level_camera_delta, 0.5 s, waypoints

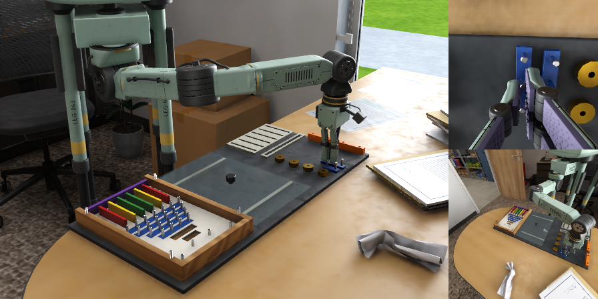R 279 626 1323, 0 100 0, -62 0 -78, 4. Base. Camera 668, -1 42 91, 100 1 0

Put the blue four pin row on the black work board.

R500499500500500500515 B500500500
